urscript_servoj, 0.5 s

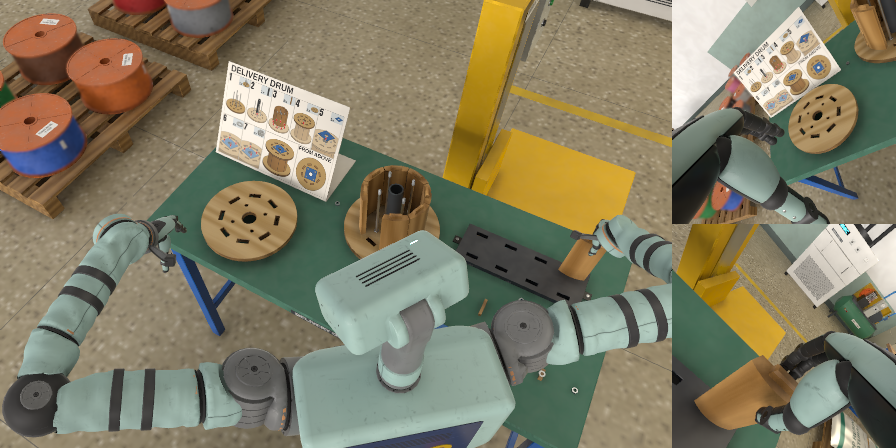R joints 92 117 -126 106 -136 37 -116, 335 -614 167, 0 0 -100, 76 -65 0, 35, tips 12 15 105, 18 63 105, 3 63 105. L joints 80 114 -73 121 121 -58 23, 398 379 346, 0 0 -100, -94 34 0, 81, tips 13 10 103, 18 -89 104, 3 -90 105. Torso joints 346. Base. Camera -258 133 1289, 57 -9 -82, -18 -98 -1
servoj([1.6051, 2.0388, -2.1998, 1.8579, -2.3726, 0.6519, -2.0188]) # right
rq_move(143) # right
set_thumb([0.012, 0.015, 0.105]) # right
set_index([0.018, 0.063, 0.105]) # right
set_middle([0.003, 0.063, 0.105]) # right
servoj([1.4028, 1.9839, -1.2728, 2.1068, 2.1066, -1.0155, 0.3975]) # left
rq_move(0) # left
set_thumb([0.013, 0.010, 0.103]) # left
set_index([0.018, -0.089, 0.104]) # left
set_middle([0.003, -0.090, 0.105]) # left
set_torso([0.346])
set_base([0.000, 0.000, 0.0000])

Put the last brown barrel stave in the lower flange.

rq_move(203) # right
set_thumb([0.013, 0.023, 0.105]) # right
set_index([0.018, 0.055, 0.105]) # right
set_middle([0.003, 0.056, 0.105]) # right
set_base([0.000, 0.000, 0.0001])
